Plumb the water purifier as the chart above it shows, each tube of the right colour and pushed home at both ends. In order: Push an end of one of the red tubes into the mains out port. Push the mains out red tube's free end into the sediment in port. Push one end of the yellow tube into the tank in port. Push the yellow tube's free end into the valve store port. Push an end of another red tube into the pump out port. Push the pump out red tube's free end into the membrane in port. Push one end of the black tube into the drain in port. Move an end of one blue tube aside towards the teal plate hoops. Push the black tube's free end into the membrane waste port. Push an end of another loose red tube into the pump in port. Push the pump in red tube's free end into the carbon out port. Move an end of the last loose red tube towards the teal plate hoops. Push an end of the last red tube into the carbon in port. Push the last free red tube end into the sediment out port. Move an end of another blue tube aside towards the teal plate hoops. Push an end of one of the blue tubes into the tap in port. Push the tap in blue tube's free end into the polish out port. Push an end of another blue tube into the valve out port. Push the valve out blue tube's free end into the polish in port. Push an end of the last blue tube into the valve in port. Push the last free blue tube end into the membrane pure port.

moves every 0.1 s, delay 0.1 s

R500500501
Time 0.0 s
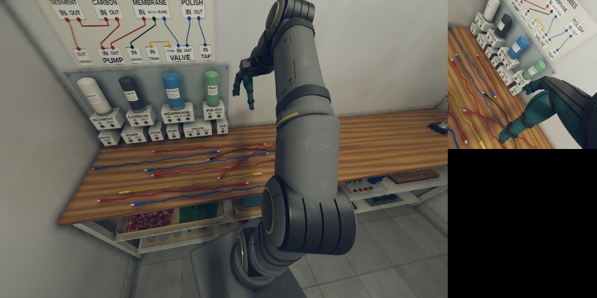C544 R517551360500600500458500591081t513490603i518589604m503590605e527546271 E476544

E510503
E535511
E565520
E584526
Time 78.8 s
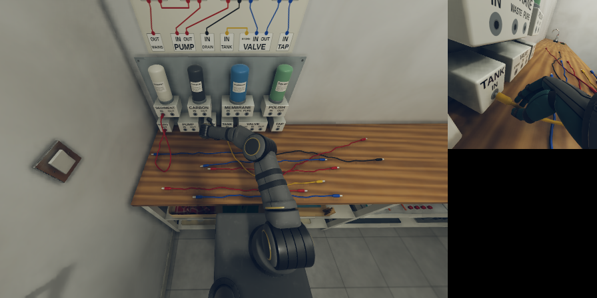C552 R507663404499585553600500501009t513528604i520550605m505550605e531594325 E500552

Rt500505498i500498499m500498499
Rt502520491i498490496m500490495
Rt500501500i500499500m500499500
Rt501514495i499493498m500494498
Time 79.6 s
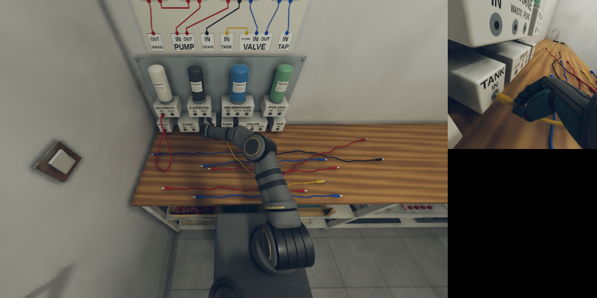C552 R507663404499585553600500501003t513532604i520547605m506546604e531594325 E500552

R500499509t503525488i498487494m499489494
R500500510t504522490i501487495m502490496
R500500511
R500499512t504521490i500488495m502490495
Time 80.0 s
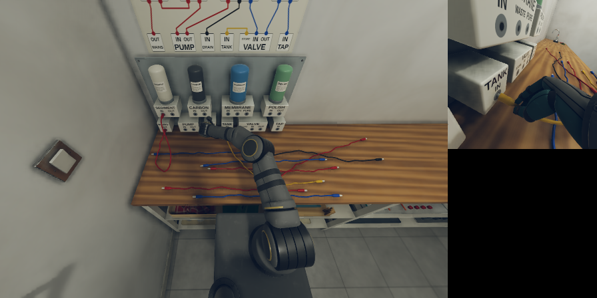C552 R507663406500585553600500501003t512532604i518548605m504546604e530595326 E500552

R500500514t503520492i500489496m499491496
R501501514t502518493i500490496m498492497
Rm499492497
R499500511501499501500t502517493
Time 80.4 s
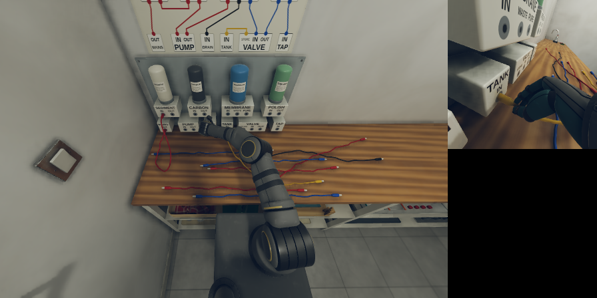C552 R507662408500585552600499501003t513531604i519547605m505547605e528597326 E500552

Rt502517494m500492496
Ri499491497
Rt502518493
R499501508t502515494i499493497m500493497
R501501502t501505498i500500499m501500499
R502501500t500493500i501508500m501509500
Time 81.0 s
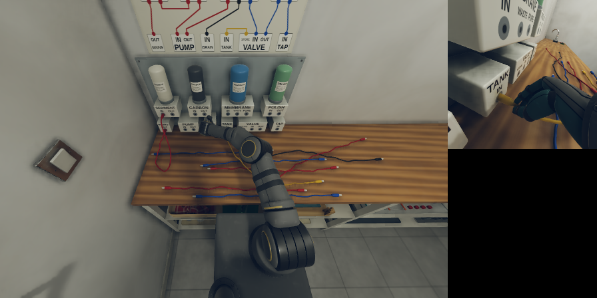C552 R507662408500585553600500501003t513532604i519548605m505547605e529597326 E500552

R502500500t500488501i501511501m501511501
R501494498t501486501i501512501m500511501
R501484494t500492500i500507500m500505500
R505476487498497500500t500497500i500502500m500502500
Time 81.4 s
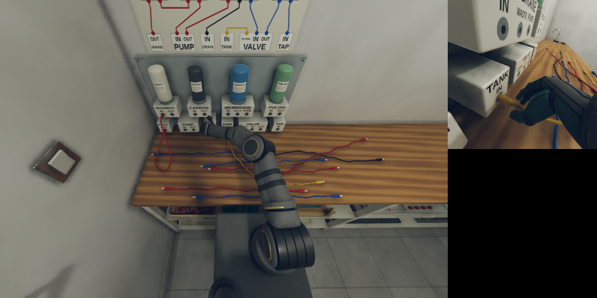C552 R507661406499585553600500502025t513521604i520559606m506558605e531595325 E500552

R513476476495492499500
R521480467493488497500i500499500
R527487461491484496500t500501500
R533493460490482495500e539462478
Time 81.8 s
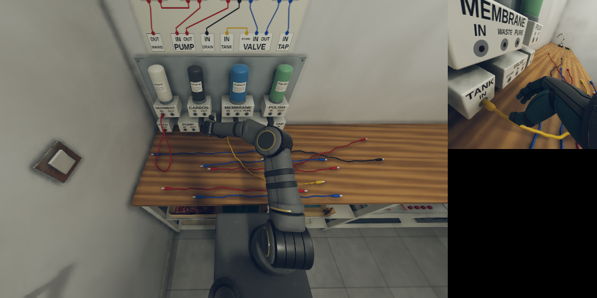C552 R512653397495588548599498513027t513519604i520559605m506559605e539582322 E500552

R538497463490482493500
R544499467492482492500
R548502471493482490500
R551503473493482490500
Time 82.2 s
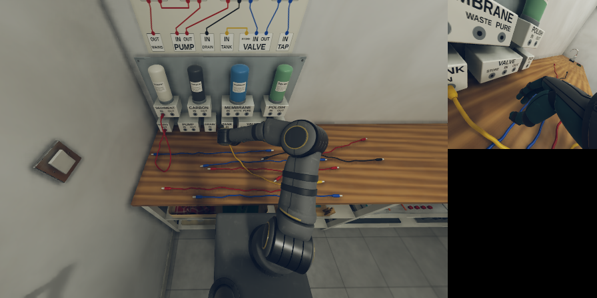C552 R526652383494593537593492536026t513520604i520559605m506559605e552568313 E500552

R552504475494482489500
R553504476494483489500e517480469
R553504476494483489500e514482469
R552503476494483489500e511483469
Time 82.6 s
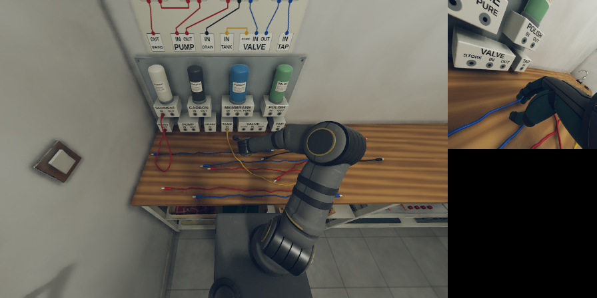C552 R546654374500596529580483557026t513520604i520559605m506559605e560559301 E500552

R552503476495482489500
R552504476495482489500
R552505476495482489500
R552505476494483489500
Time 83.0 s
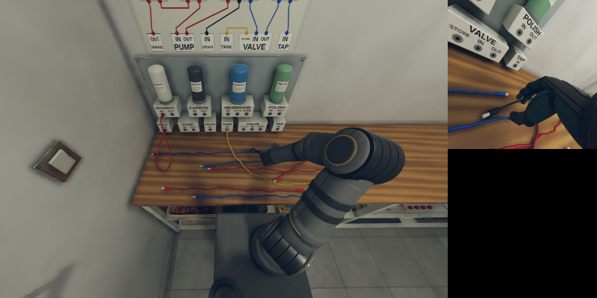C552 R566655365508597523562477575026t513520604i520559605m506559605e563553290 E500552

R552504475494483489500
R552504475495482489500e518499476
R552504475495482489500e523503475
R552505476495482489500
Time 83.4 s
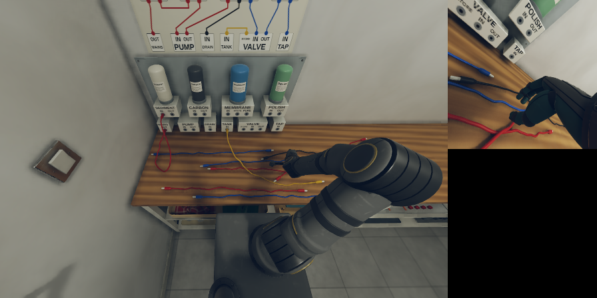C552 R585657355516597519540476589026t513520604i520559605m506559605e567551281 E500552

R552504476495482489500
R551505476495482489500
R551505476495482489500
R549508476496483489500
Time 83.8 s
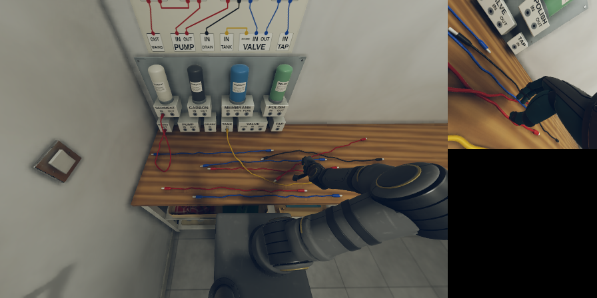C552 R605659346526595518515478596026t513520604i520559605m506559605e577554271 E500552

R546513477497483489500
R538516480499485491500e534536456
R528516485500489493500e528536460
R517512490501493495500e517528472
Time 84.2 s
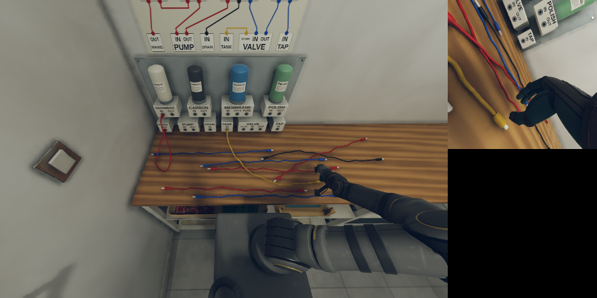C552 R621664338533592521492480598026t513520604i520559605m506559605e590564257 E500552

hold
hold
R500500501
hold
hold
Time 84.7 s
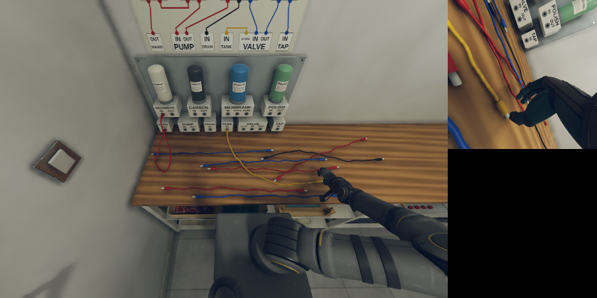C552 R624666336535591523487480597026t513520604i520559605m506559605e594571249 E500552

R496505500t500503500i500498500m500498500
R493512499t501514497i499493499m499493498
R492516498t500505499i500497499m500497499
R493517499t501515496i499492498m500492498
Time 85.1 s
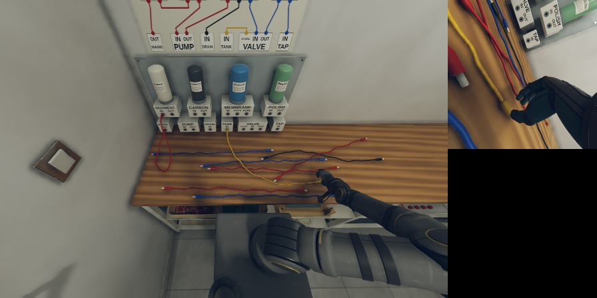C552 R623669336535591524487480597016t513527603i519555605m505555604e594571251 E500552

R496515499t499494501i501502500m500502501
R498513500t499493502i501503501
Rt500488503
R500504501i500502501
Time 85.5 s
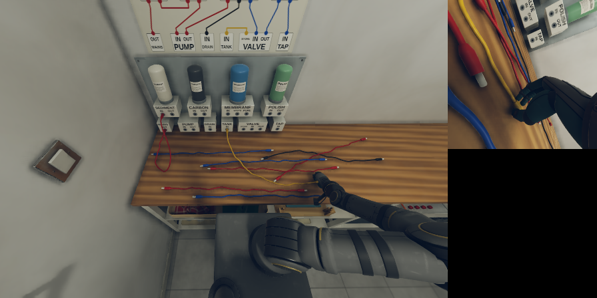C552 R622674335535590524487480597016t511527603i520556605m505555605e596573254 E500552

Rt502492502
Rt502491502
Rt503490502
Rt502496502i500496500m500498500
Rt502500501i500494499m500496500
Rt502501501i500494500m500495500
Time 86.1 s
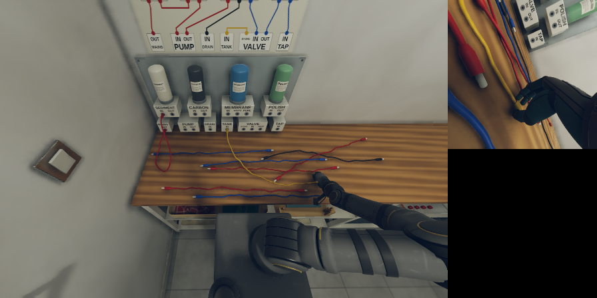C552 R622674335536590523487480597017t511527603i520556606m505556605e596573255 E500552

Rt502501501i500494500m500495500
Rt502497501i500499500m501500500
Rt503505498i499496498m500497498
Rt503513495i498493497m500494497
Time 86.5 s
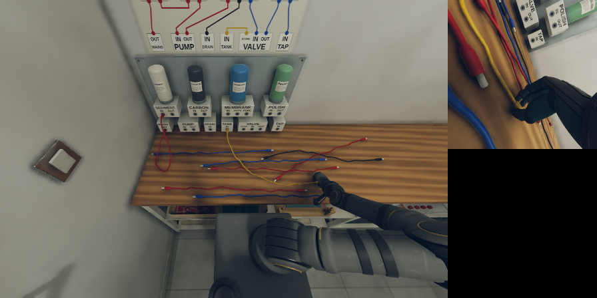C552 R622674335536590523487480597012t511528604i520552606m505552606e596573255 E500552

Rt504519493i498490496m499491496
hold
Rt504517494
hold
hold
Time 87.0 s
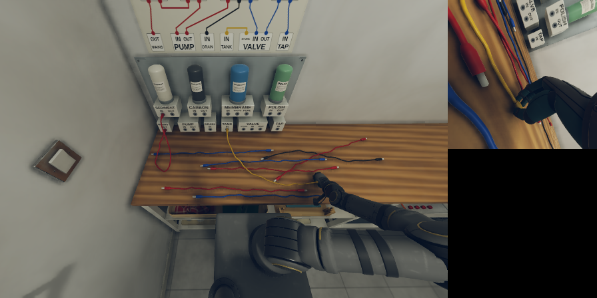C552 R622674335536590523487480597009t511530603i520551605m505552604e596573255 E500552

R498492503
R494481506500498500500
R485470512499491500500t503514495i499491497m500494498
R476467516498484499500t503511496i499493497m500495498
R472467519498480498500e508535450
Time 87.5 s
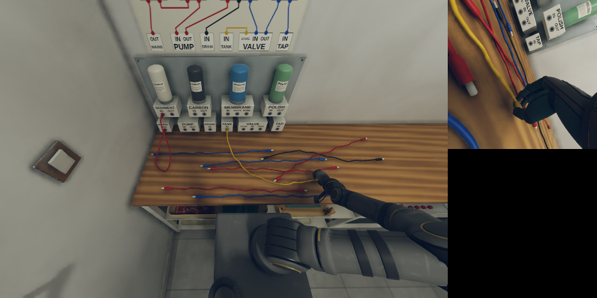C552 R619668337534591525483480597009t511530603i520551605m505551604e594570252 E500552

R473465520498480497500t503513495i499492497e515557448
R473462521499479497500t503515494i498491497m500493497e515558463
R472463521498479497500t502513496i499492498m500494498e512542485
R468466523498478498500t502512496m500495498e512528506
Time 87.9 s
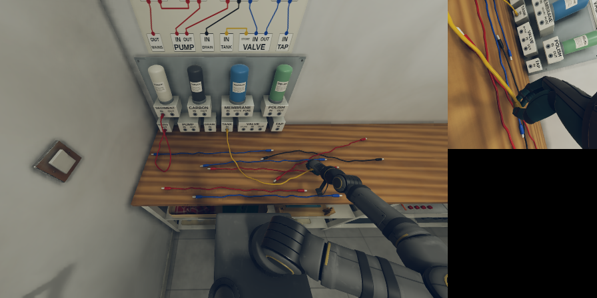C552 R608656344530590530459484590009t512530603i520552605m505551604e597585237 E500552

R465468524498477498500t502514495i499491497m499494498e512516517
R462470527498477498500t502516494i498490497m499493497e512507526
R458472529498478498500t503517493i498490496m499492497e512503533
R455475532498479498500t503518493i498489496m500491497
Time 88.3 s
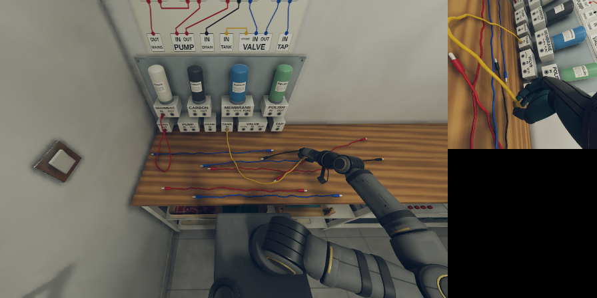C552 R596643353524590536434488574009t511530603i521551605m505551605e602592241 E500552

R453478533499480498500t503515495i498490497m500493498
R451481535500480497500t502512496i498492498m500494498
R450483535500481497500
R449486536500481497500t503514495
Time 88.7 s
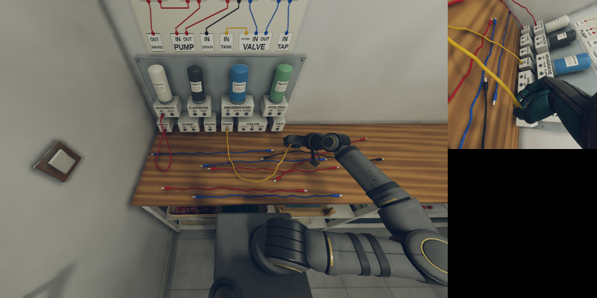C552 R578634365517590539416492554009t511529604i520551605m505551605e605592257 E500552

R449491536499481498500t503516494i499491496m500493497
R449501536499482498500t503518493i498489496m499492496e491507557
R451513534500483498500t503519493
R454526532501484498500
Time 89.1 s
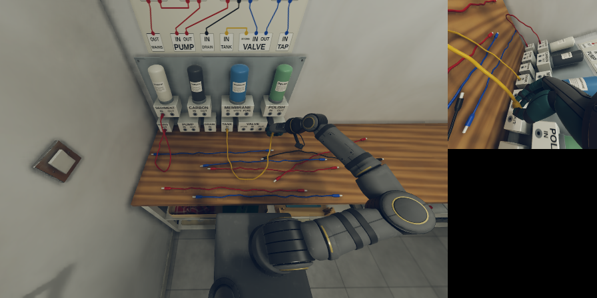C552 R559631378510590542405495532009t511529603i520551605m506551605e603591278 E500552

R458535529501485498500
R462542526501487498500
R466544525501488498500
R472541525501490498500
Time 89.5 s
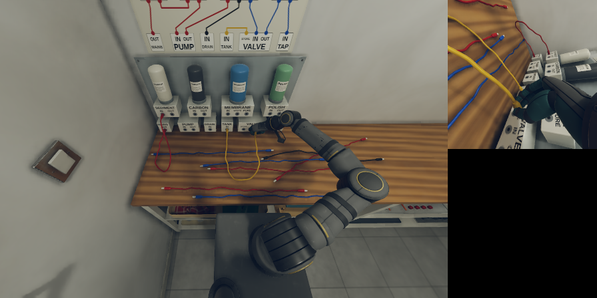C552 R542643389504590543401498513009t510530604i520551606m505551605e597598296 E500552

R479535526500493499500
R488526526500496499500
R494519525e480518522
R498514523
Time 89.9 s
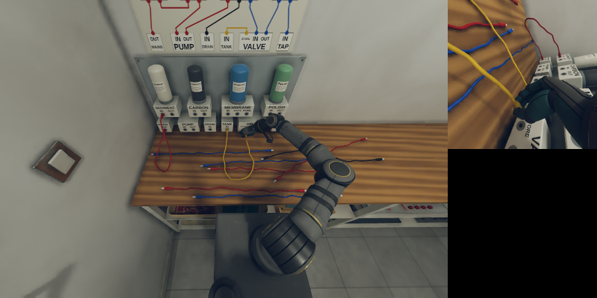C552 R533656399501590544400500502009t510530604i520551606m505551605e589606308 E500552

R499512520
R500507513
hold
Rt503512496i499492497m500495498
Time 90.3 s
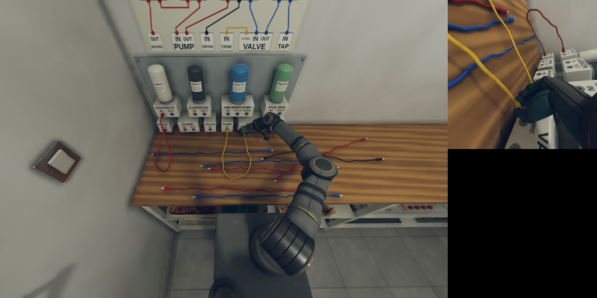C552 R533661406501590544400500502009t510530604i520551606m505551605e582611314 E500552

hold
hold
hold
hold
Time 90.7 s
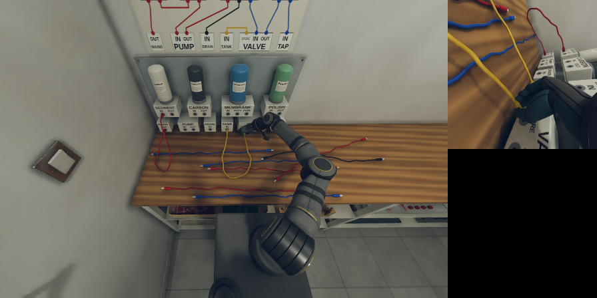C552 R533661407501590544400500502009t511529604i520551605m505551605e582611314 E500552

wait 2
R500499501500502500500
R500499503500504500500
R500499504
R500499505
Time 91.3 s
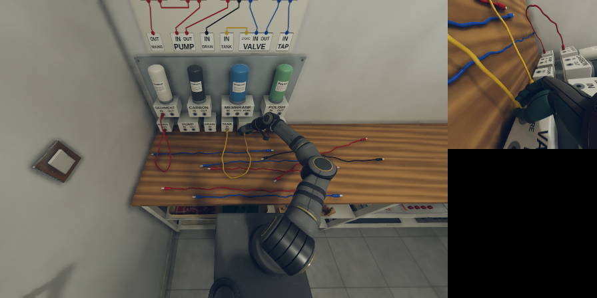C552 R533661407502590544400500505009t511529604i520551605m505551605e582610314 E500552

R500499505
R500500505
R500500503
hold
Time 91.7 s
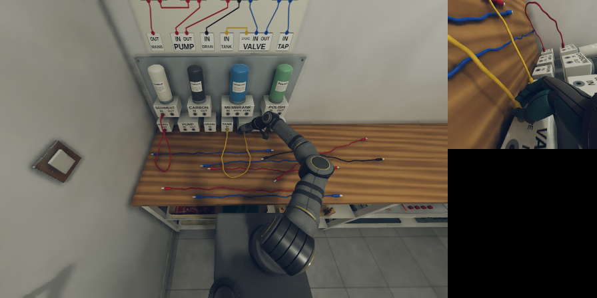C552 R533661409502590544400500505009t511529604i520551605m505551605e581611315 E500552

Rt503514495
Rt503516494i499491497m500493498
Rt503518493i498489496m500492497
Rt503522490i498487495m500490496
R501500503t503521491i498488495m500491496
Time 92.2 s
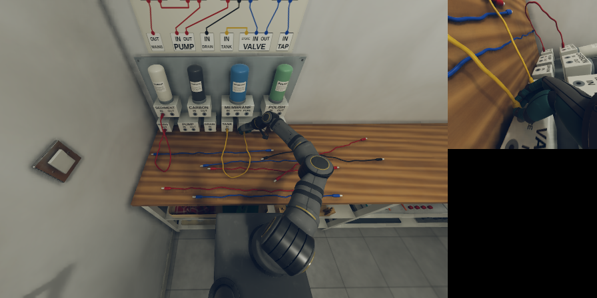C552 R532661409502590544400500505009t511529604i520551605m505551605e580611315 E500552

R501500505t503517493i498490496m500493497
R500500506t503518493i497489496m499492497
R500501506t503521491i497488495m499490495
R501501507t503523489i497486494m499489495
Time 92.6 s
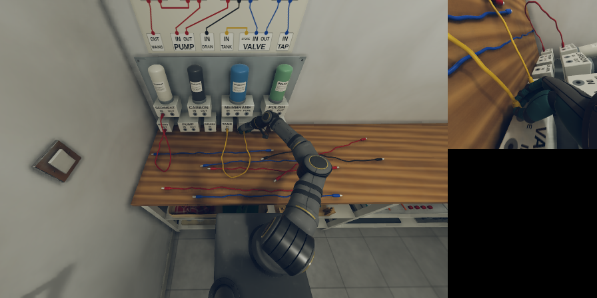C552 R532661410502590544400500505008t512530604i521551605m506551605e579611317 E500552

R502501507t503524489i497485494
hold
R501501503
R501501503
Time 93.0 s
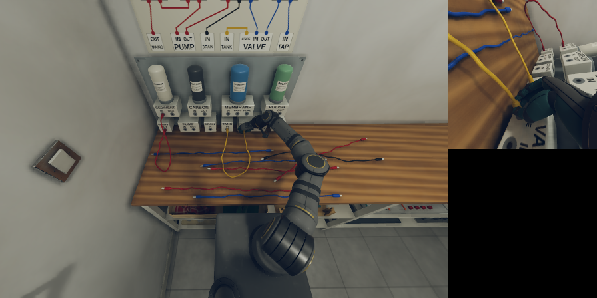C552 R533661411502590544400500505008t512530603i521551605m506551605e578611317 E500552

hold
hold
R501500502t501513496i498493498m499494498
R500500500t499500500i500499500m500499500
R500501496502499500500t500499500i500501500m500501500
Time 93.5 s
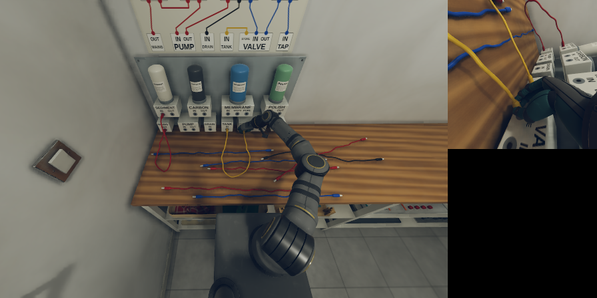C552 R533661411502590544400500505008t512530604i521551605m506551605e578611317 E500552

R501503491504498500500t500499500i500501500m500502500
R501504486505497500500t500499500i500502500m500503500
R500503484506496500500t501498500i500503500m500503500
R500503485505496500500t501497499i500503499m500504499
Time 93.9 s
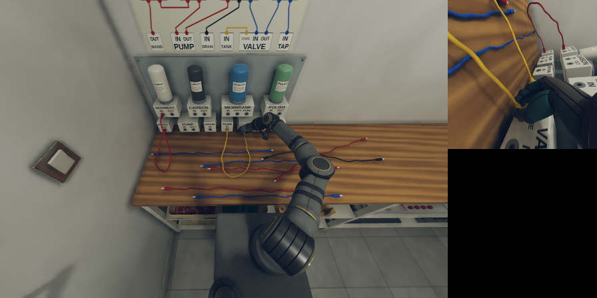C552 R533662408502588548400500503013t511527604i521553606m506553605e582611314 E500552

R500502487505496500500m500502499
R500501492t500497500m500501500
Rt500498501i499501501
R500500499
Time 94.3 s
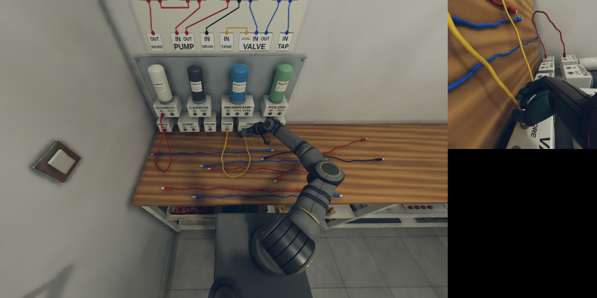C552 R533663404499585553400500499019t512525603i521556605m506556605e587612310 E500552

Ri499500500
Rt501499500
Rt501502500i500496500m500497500
Rt501504500i500495500m500495500
hold
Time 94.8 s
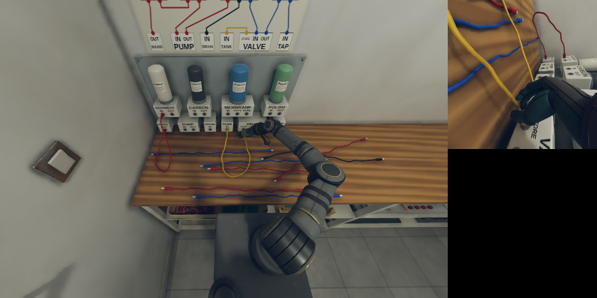C552 R533663404499585553400500498018t513524604i520555605m506555605e587612309 E500552

Rt500504500i500494500m500495500
Rt500504500m500495500
hold
Rt500501500m500499500
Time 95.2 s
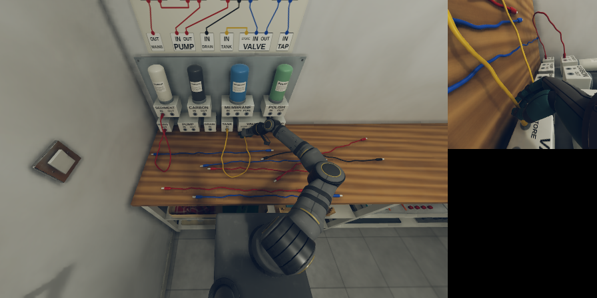C552 R533663404499585553400500498007t513529604i520548606m506549605e587612309 E500552

Rt501509497i499494498m499495498
Rt502519492i498489496m499490495
Rt503525488i497487494m499487493
R500499501t503524489
R500499503t502522490i498490496m498488494
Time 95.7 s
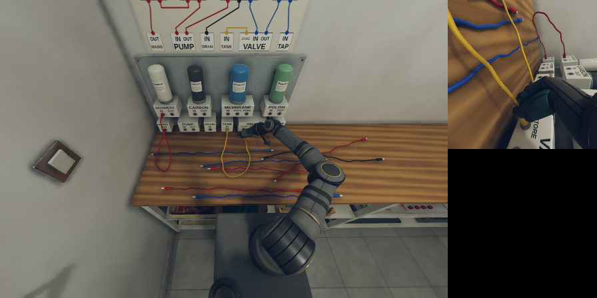C552 R533663404499585553400500498002t513531604i520544604m506547605e587612309 E500552

R501499506t502520491m497489494
R501499508t501518492i498492497m497490495
R502499510t501516494i497493497m498491496
R502500511t500513496i498494498m498492497
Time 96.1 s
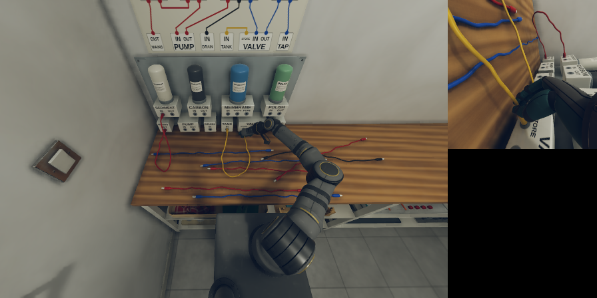C552 R533662405499585553400500498002t514532604i521544605m507547605e586612311 E500552

R502500512t500511496i499494498m498493497
R502501513t500510497i499495498
R502501513t499508498m499494498
R503501512t498507498i498494498
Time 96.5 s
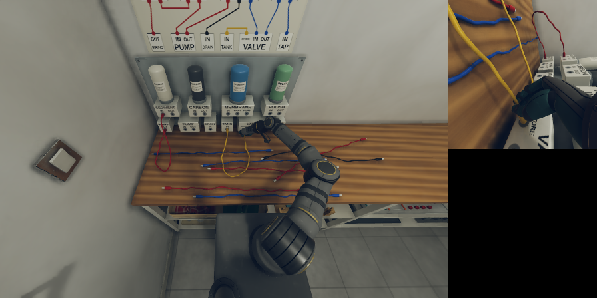C552 R533662407499585552400500498002t515533603i521546606m506548605e585613313 E500552

Rt498509497i498493498m499492497
Rt498508497m499493497
Rt497507497i498493497
Rt497506498i498493498m499494498
Ri498494498
R502500504t497501500i499498499m499498499
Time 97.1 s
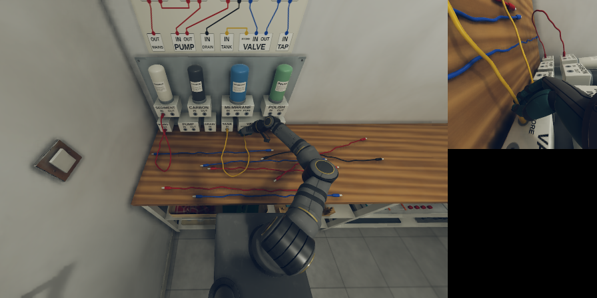C552 R533662408499585552400500497002t517533603i521547606m507548606e584613313 E500552

R500500500t496493500i499506499m499505499e504501496
R500500499t496488501i499511499m499509499e504503496
R500499499t497487501i499512500m500510500e503503496
R500490496t499492500i500507500m499508500e504495497
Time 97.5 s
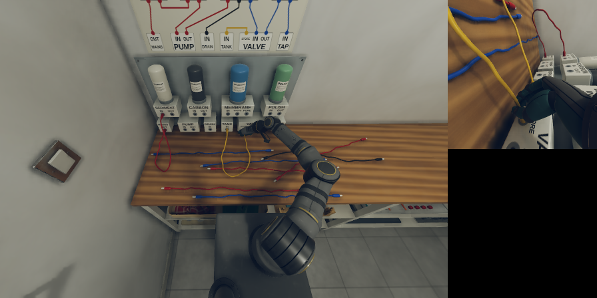C552 R533662407499585553400500498012t514528604i520551605m506552605e585613311 E500552

R501481491t499496500m500503500
R505476480496503501500t500499500
R510477469492507503500
R516483460488510504500
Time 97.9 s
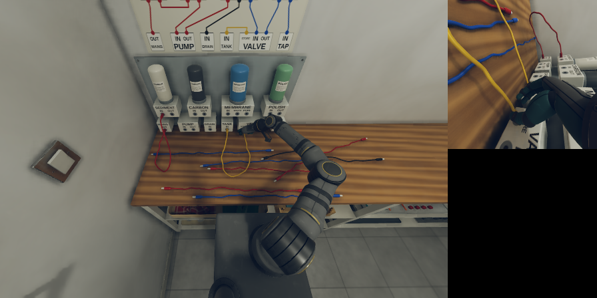C552 R533657403499585552400500500027t513520604i520558605m506559605e588609309 E500552

R519490457486512505500
R522496459485513506500e521489469
R524499463484513508500
R526501468485512509500
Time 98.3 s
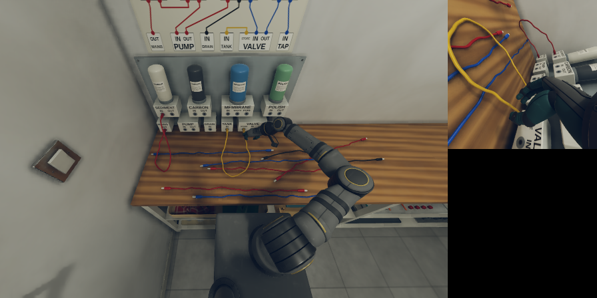C552 R540652388501593538401495515027t513520604i520558605m506559605e597602298 E500552

R527503471486512510500
R528504475487512510500
R528505477487512511500
R528506478487513511500
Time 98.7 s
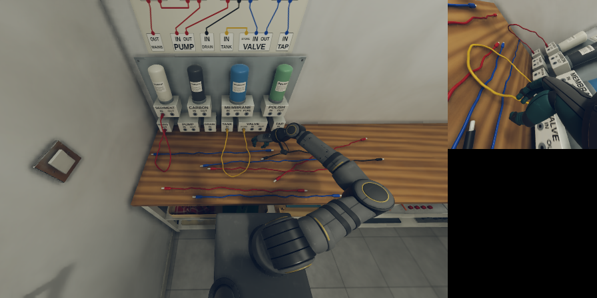C552 R550654376494598520406487532027t513520604i520558605m506559605e602603287 E500552

R529507478486513511500
R529506478487512510500
R529506478487512510500
R528506478487512511500e505510476
